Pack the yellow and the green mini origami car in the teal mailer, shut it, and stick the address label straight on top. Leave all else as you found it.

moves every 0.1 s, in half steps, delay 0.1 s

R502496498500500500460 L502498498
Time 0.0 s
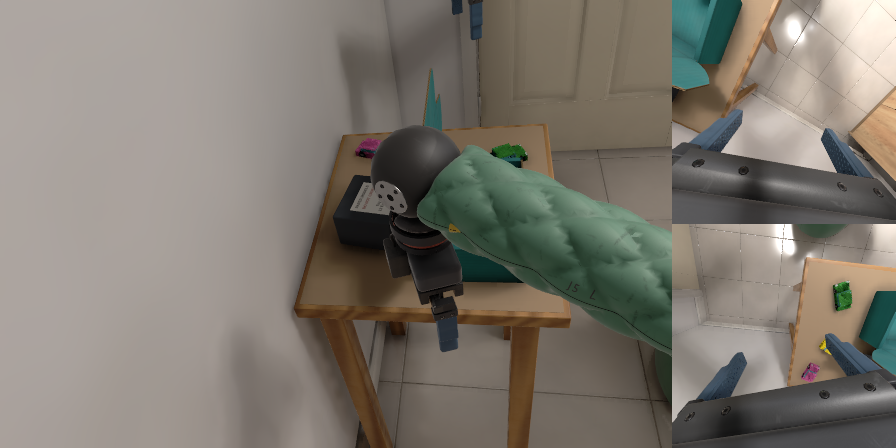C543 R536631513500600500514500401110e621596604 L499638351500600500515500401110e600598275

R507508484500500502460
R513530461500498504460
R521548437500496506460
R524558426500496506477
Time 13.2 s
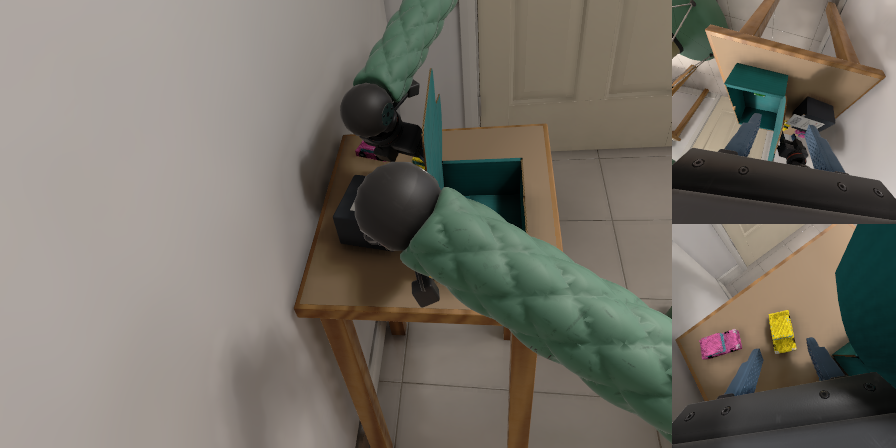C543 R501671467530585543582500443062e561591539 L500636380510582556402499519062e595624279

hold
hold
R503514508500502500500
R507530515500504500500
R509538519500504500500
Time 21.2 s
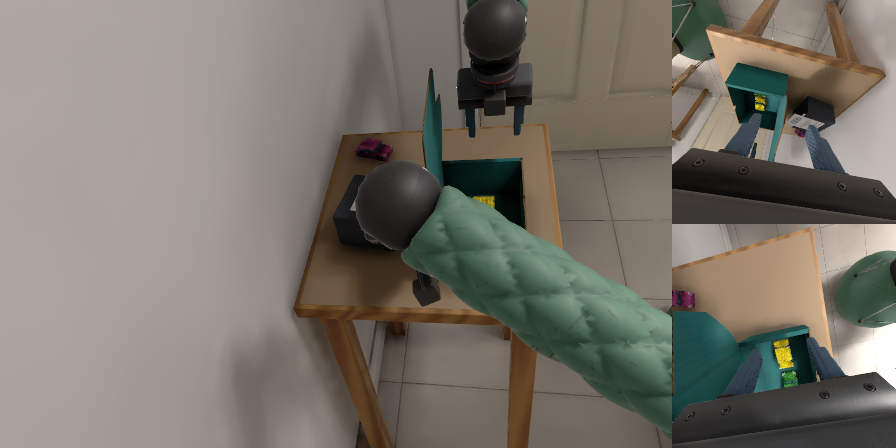C543 R536645446503598517598500481063e576572555 L500636380510582556402499519062e595624279

R469434566464500505500e561540595
R451446563464500505500e550546578
R436468549464500505500e534550557
R425490537463500507500e521554542
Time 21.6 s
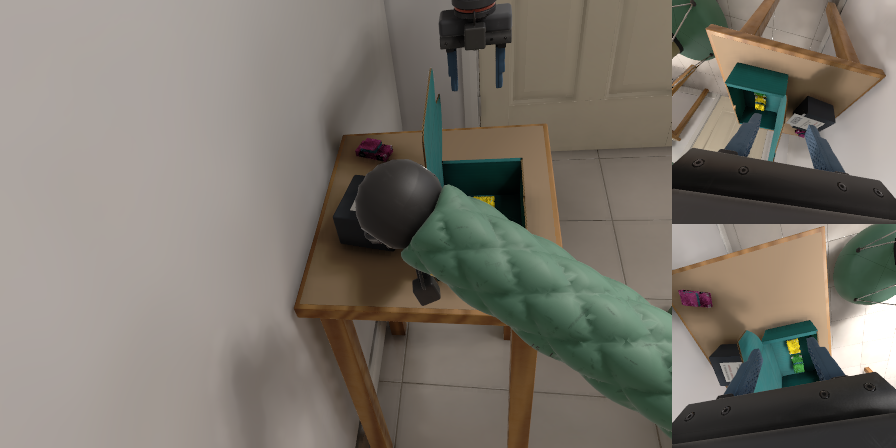C543 R530632461498599490598500482063e592579577 L500636380510582556402499519062e595624279

R434506521467500508500
R457512507473500506500
R480508497484500505500
hold
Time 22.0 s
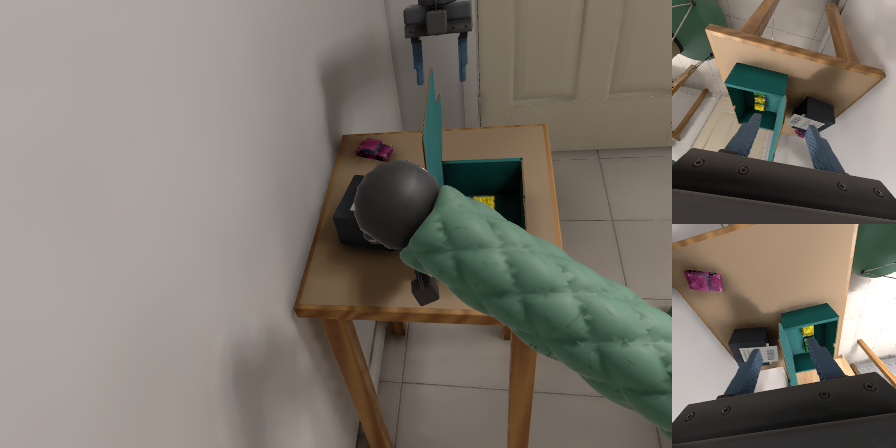C543 R517633467494594467598500482063e596588586 L500636380510582556402500519062e594624279

R502496496498500502500
hold
R502498500
hold
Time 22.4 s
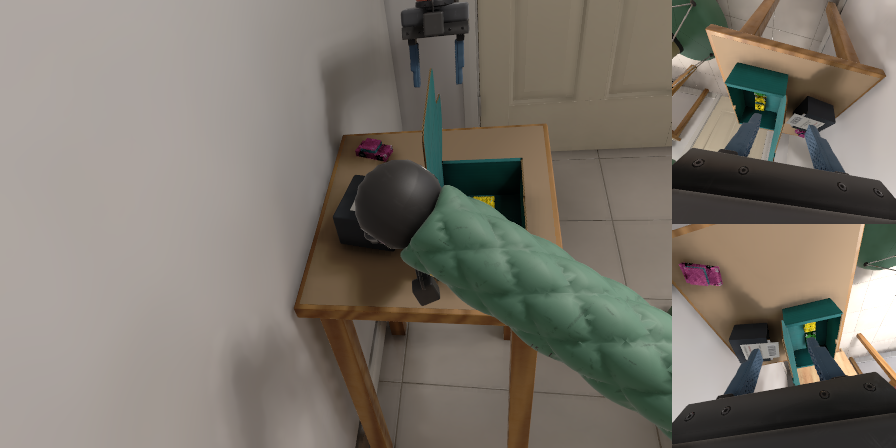C543 R516633466493593463598500482063e597590587 L500636380510582556402499519062e594624279

hold
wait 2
R502496494
hold
hold
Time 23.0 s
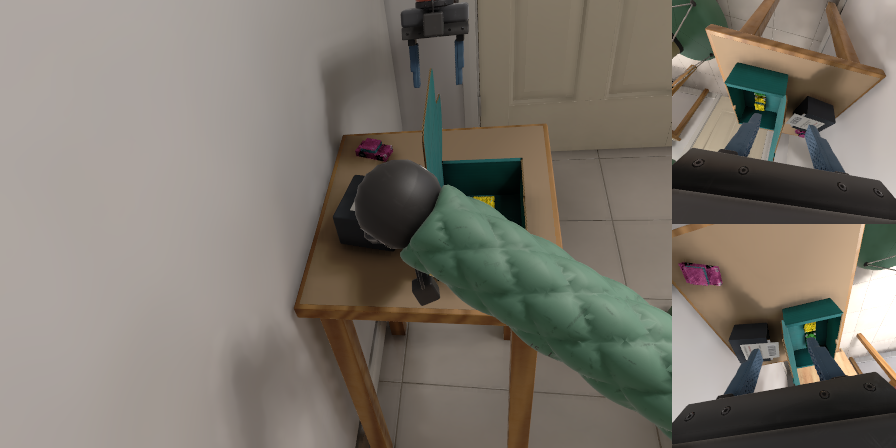C543 R516633466493593464598500482063e597590586 L500636380510582556402500519062e594624279

hold
R502512494500502500463 L504512504500500500464
R503528488 L503526510500500498500
R501536484 L505534516
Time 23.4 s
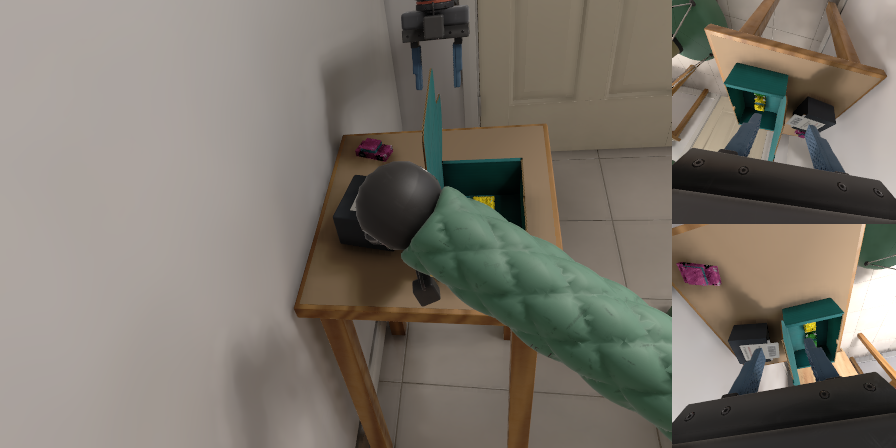C543 R516635465493593464598500481044e596590586 L500638381510582556402500519062e594625279

R499534484 L505530518
R499530484e479506484 L507526521e489514511
R501526486e481504485 L507520517
R503514492 L505510510
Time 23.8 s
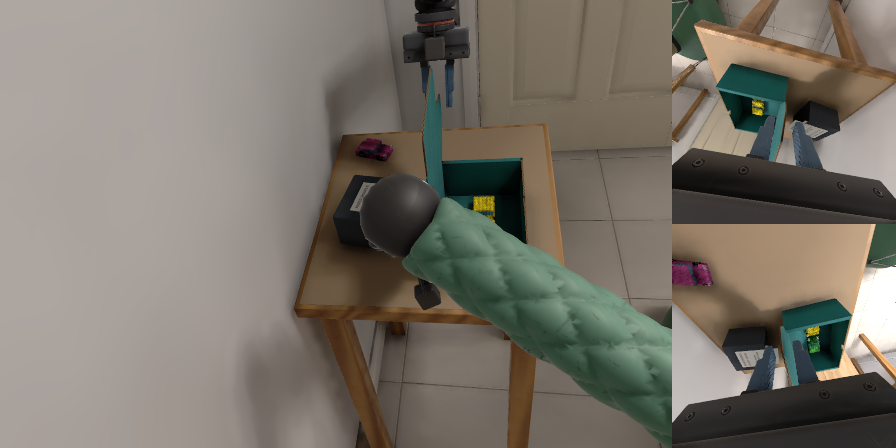C543 R515643462493593464598500481026e594592585 L500645385511582556402500519026e594628280

L504504502
hold
R502496498
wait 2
L502496496
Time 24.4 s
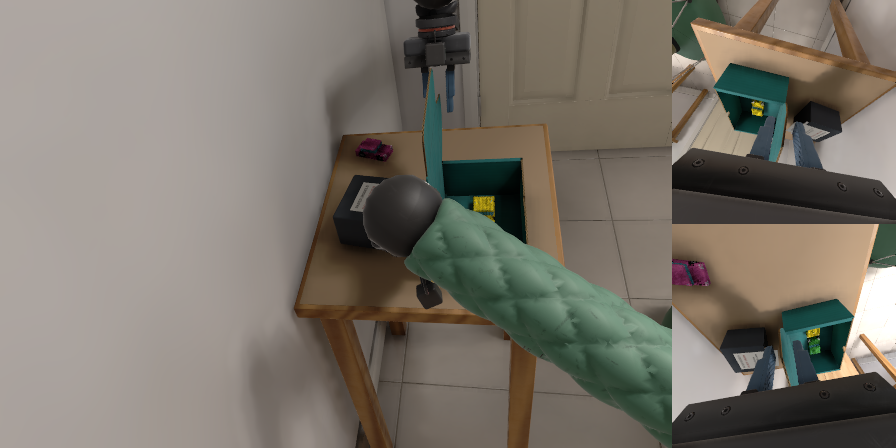C543 R515644462493593464598500481026e594592584 L501646386511582556402500519026e594629281

hold
hold
L502498498
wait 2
R502496498500500500474 L502496498500500500474
hold
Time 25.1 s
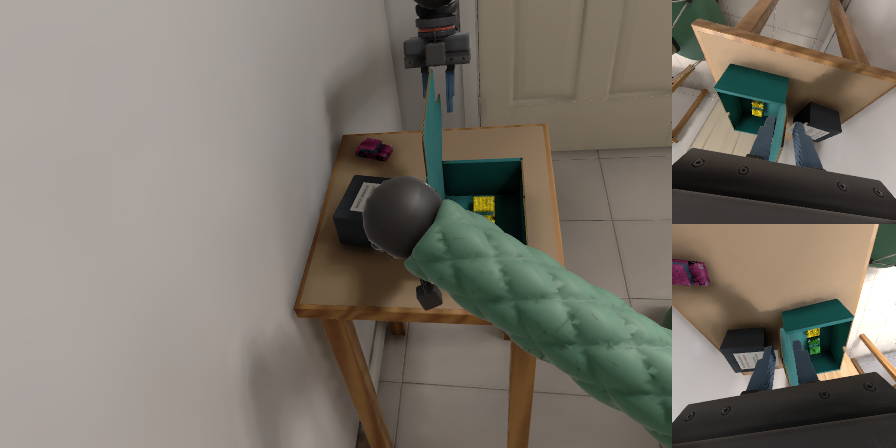C543 R515644462493593464598500481026e594592584 L501646385511582556402500519026e594629280

hold
hold
hold
hold
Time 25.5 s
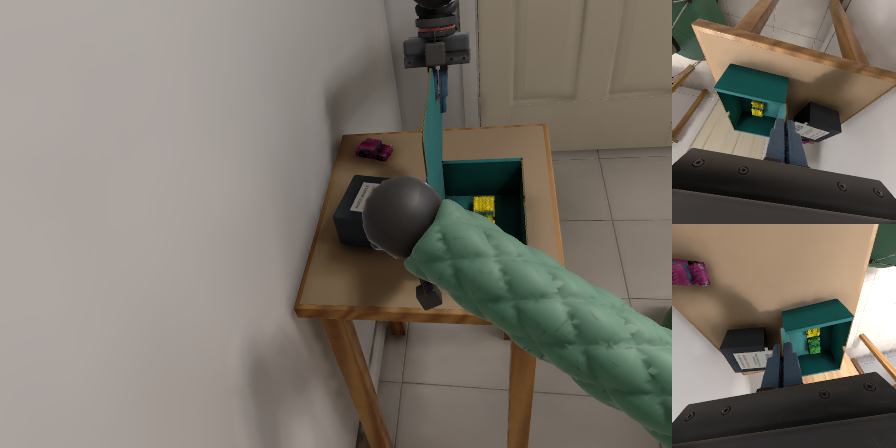C543 R515644462493593463598500481002e594592584 L501646385511582556402501519002e594629280

R504498498500504500500 L506498498500494500500
R510496497500514500500 L512498497500486500500
R516496495500526500500 L518498497500476500500
R521498492500534500500 L522498498500468500500
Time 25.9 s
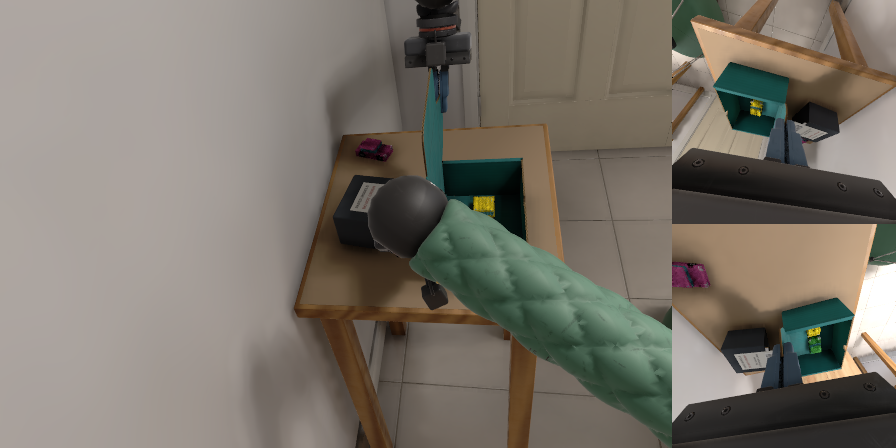C543 R516644462492593464597500477002e594592585 L501646385508582557401500514002e595629279

R523498490500538500500e500486496 L526498498500462500500
R523498490500538500500 L526498500500462500500
R523498488500536500500 L526498500500462500500e526492472
R521496488500538500500 L528498502500462500500
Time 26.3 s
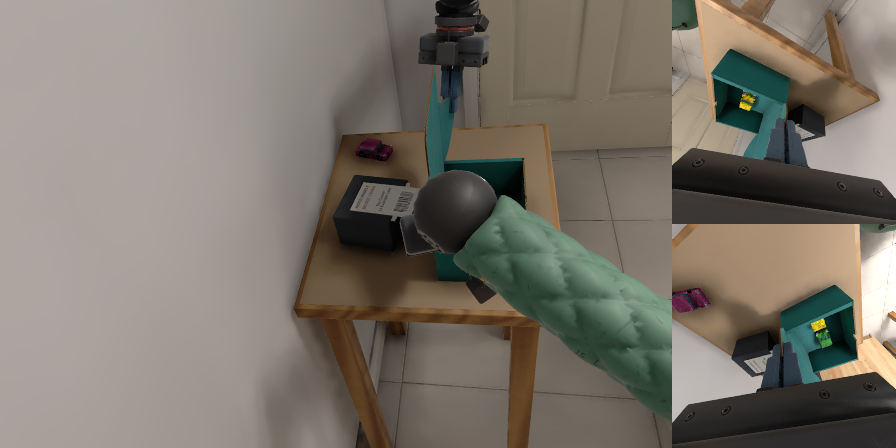C543 R520644460482593467588500452002e596590586 L506646385493582557401500488002e602629271

R523496486500538500500e487482483 L528498504500462500500
R521496484500538498500e483478481 L528496504500464498500
R521498484500538500500e482478477 L528496506500462498500
R519500483500538500500 L525500508500464500500
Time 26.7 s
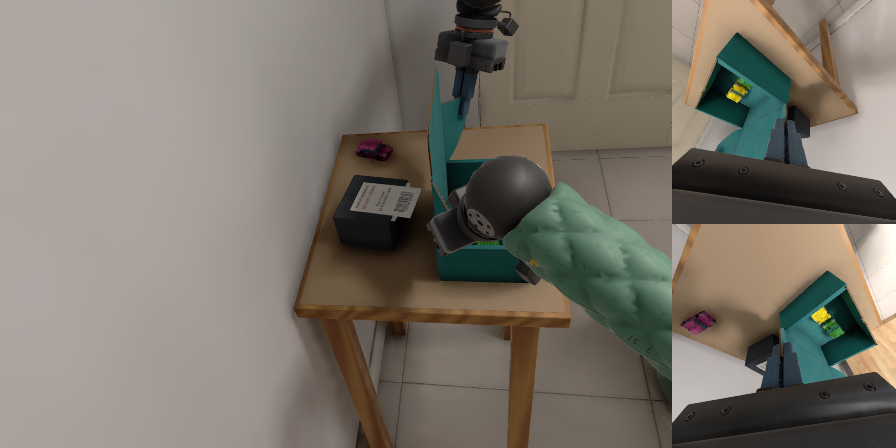C543 R524644458474593473571500430002e596586585 L511646386477582553408500461002e608625265

R517498483500538500500 L523498510500464500500
R515498481500538500500 L521496512500462498500
R513498481500536500500 L519496511500462498500
R511498481500536500500e473474462 L519498513500464500500
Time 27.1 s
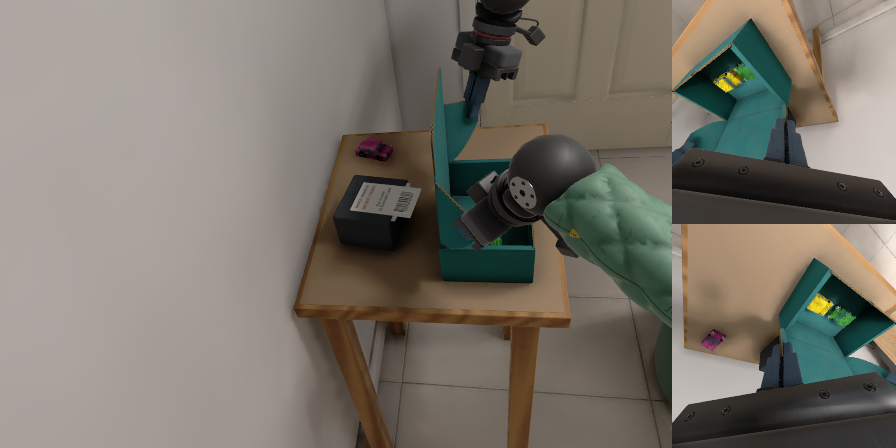C543 R527644455467593482549500413002e594582581 L516646388464582545422500437002e610621263

R512498479502536500500 L519498515500464500500
R510498479502538502500 L517498515500464502500
R508498479500538502500 L515498517502464502500
R507500480500536504500 L515500517502464504500e478492520
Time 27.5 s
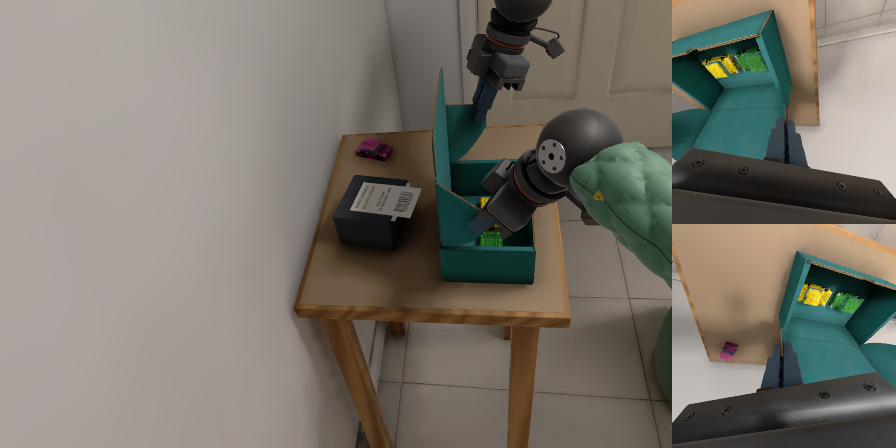C543 R529644451463592492523501403002e589576574 L519646391452581533442500418002e608619265

R507502480502536506500e467478451 L517500519504464506500
R510502479501536510500e466474449 L517502517503464508500
R510504479501532512500e466478449 L515506515505466510500
R513512481501530518500e469488452 L517514515507470517500
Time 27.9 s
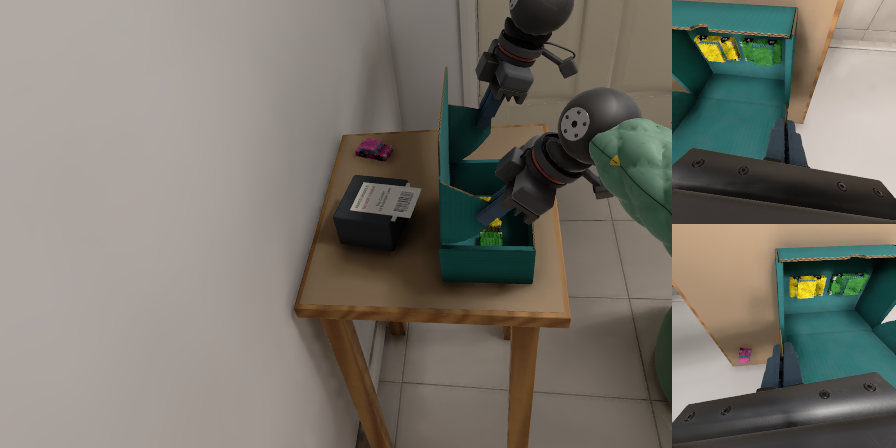C543 R530645447457590503496501400002e584571566 L522646394441578520466499406002e605616268

R515514483502522526500 L519514509506478523500
R519518489504510530500 L520518503508488529500
R521522493505504534500 L520522499508496533500
R520524495507500537500 L518524497505500534500
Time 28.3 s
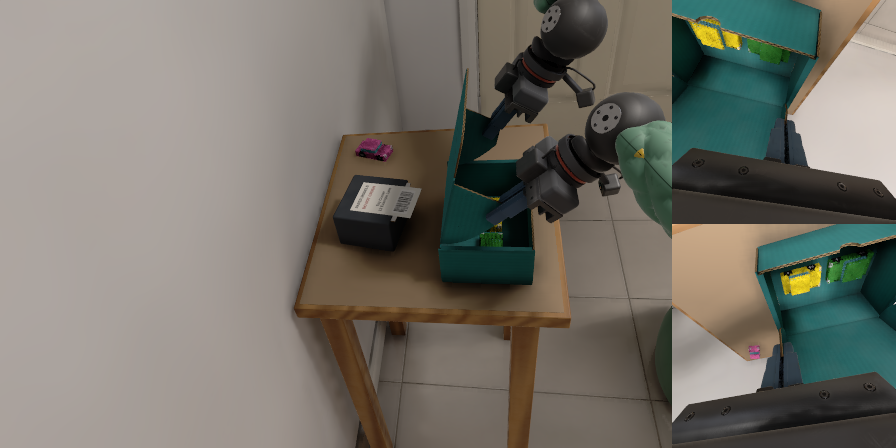C543 R533648444444582512480500402002e580568558 L525650396426566513483501401002e603621269

R518522495508500533500e473500464 L516522497506500531500
R512516497504500522500 L510516499504500522500
R508510499503500514500 L506508500501500514500
L504502502
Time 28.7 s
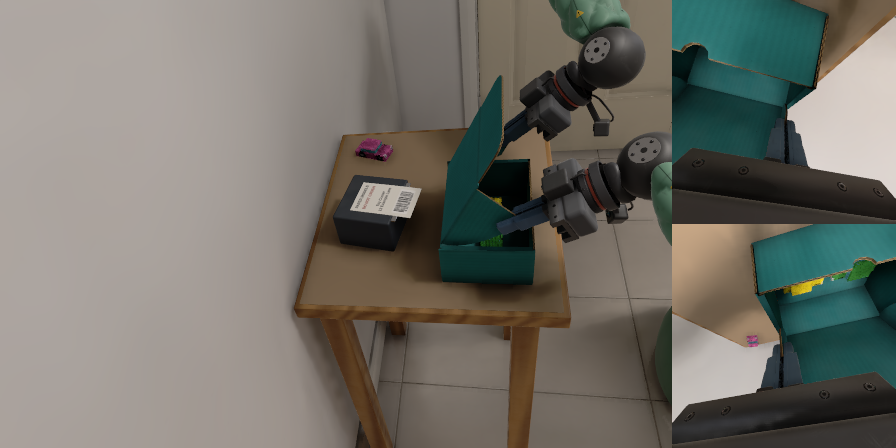C543 R537653443427566515479500402002e576568551 L528655396414548516483502401002e607632266

hold
hold
hold
R502498500500500500540 L502498500
R502498500500500500540
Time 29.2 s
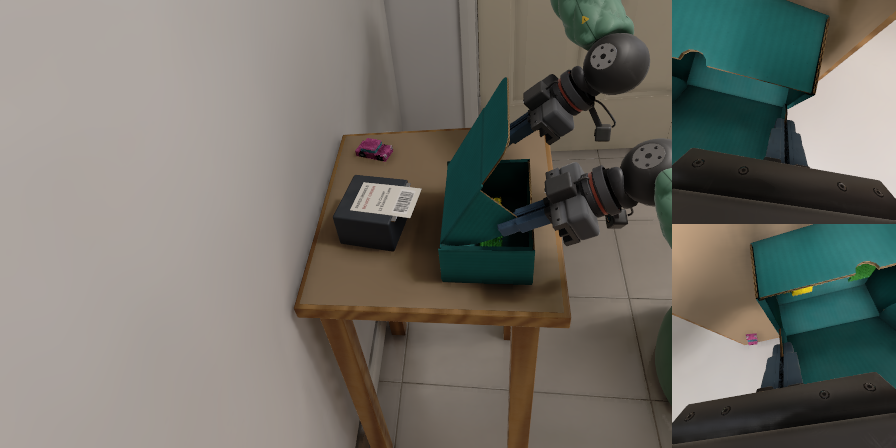C543 R537653443425564515480500402002e575568550 L528655396412545515483501401002e608633266

R502498500500500500540 L502498500500500500500
R502498500500500500540
R502498500500500500531
hold
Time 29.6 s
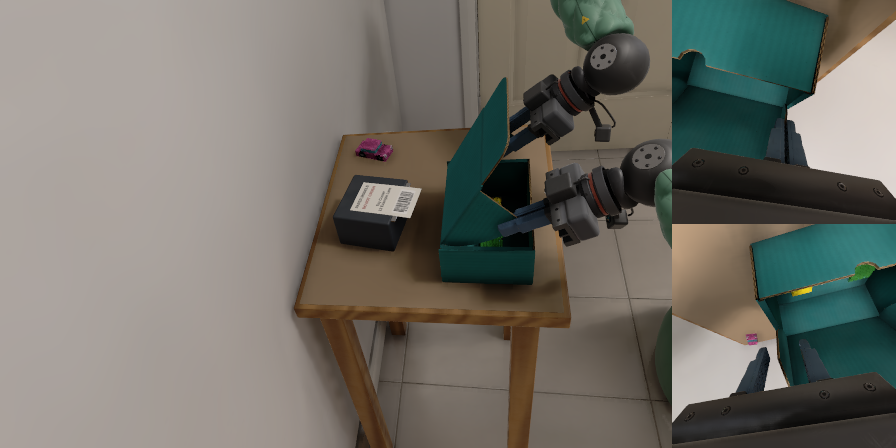C543 R537653443425564515480500402042e575568550 L529655396413546516483501401002e608633266

hold
hold
hold
hold
R514486497
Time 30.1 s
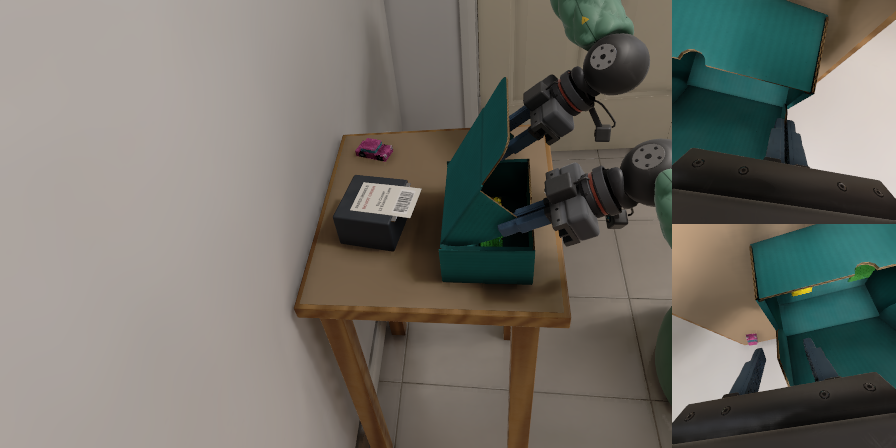C543 R537653443425564515480500402054e575568550 L529655396413546516483501401002e608633266

R535470493
R543462491500498500500
R537464493502494496500e510478499
R531464490507486490500e516478507
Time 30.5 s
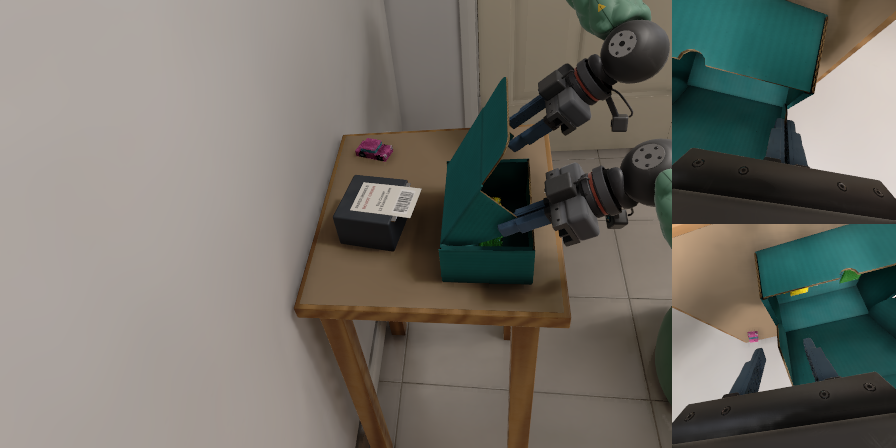C543 R543648442425564515481500402054e576566550 L529655396412546516483501401002e608633266

R529454484509476487500e525474516
R528444480511470485500e530474522
R524434478511466483500e532474522
R516430475511466481500e531476520 L502496500
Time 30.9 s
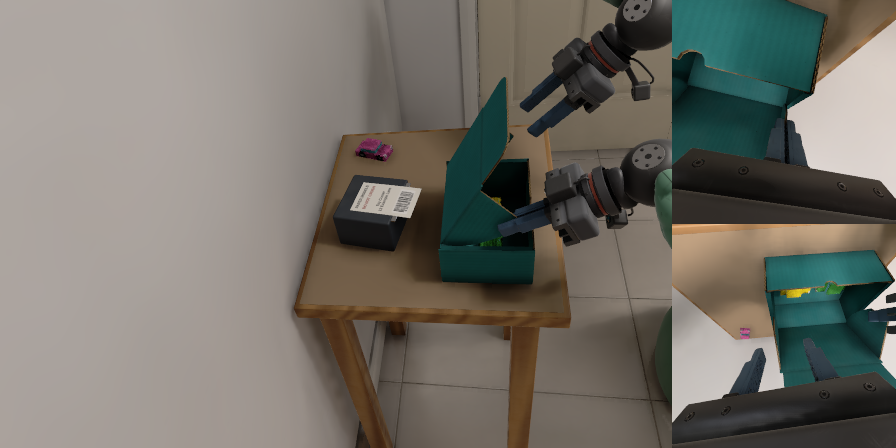C543 R549638438430571506499508400054e582559553 L529655396412546516483501401002e608633266

R508430475511468481500e525478516
R504432474511468483500e519484511
R498436476511466483500e514490507
R491444479513466481500
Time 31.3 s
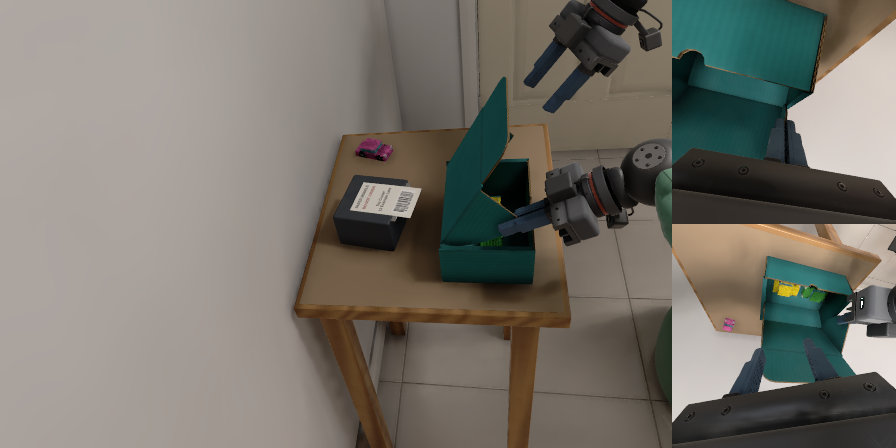C543 R550624433440580497525515404054e588553557 L529655396413546516483501401002e608633266

R485448481513466481500
R477454482511468483500
R469462486511468483500
R461470487511466483500
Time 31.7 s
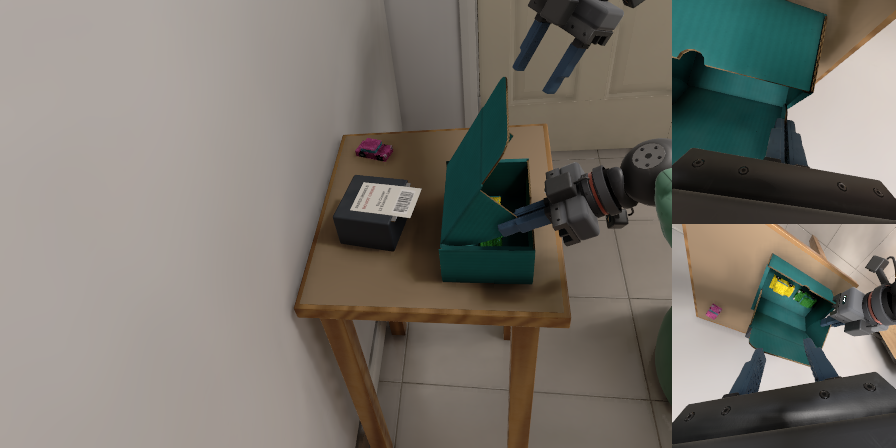C543 R546614429453588491549518415054e590552557 L529655396413546516483501401002e608633266

R453474488513466483500
R449482490513466483500e470516474
R445490490511466483500e466518469
R447498490511468483500e462522465
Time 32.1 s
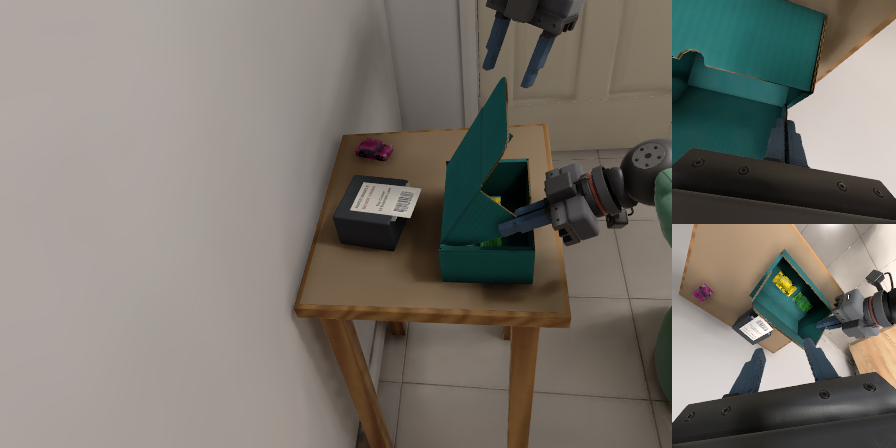C543 R535610426468594490571517432054e586555555 L529655396413546516483501401002e608633266

R448504492513468483500e459526461
R452512492513466483500e457528459
R459518491511466483500e457528457
R469522492511466483500
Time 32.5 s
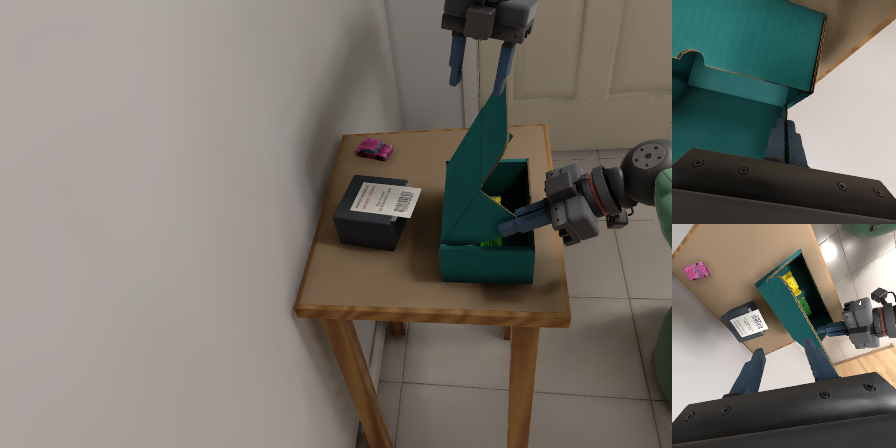C543 R524612424483598492587512452054e579559548 L529655396413546516483501401002e608633266

R479522492513466483500
R488516495511470483500
R498512498509474487500
R510508499507482490500
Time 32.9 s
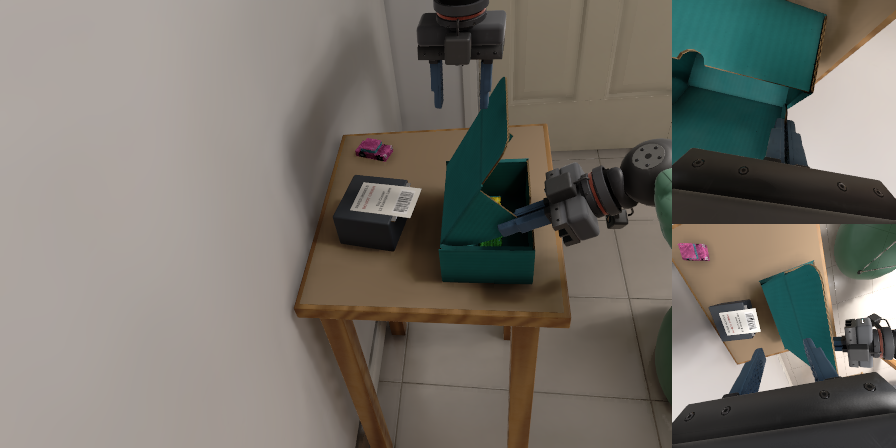C543 R520616423497600498597502475054e572563541 L529655396413546516483501401002e608633266

R522510498504492496500
R534518495502496498500e494504494
R545530493
R541542493500500500500
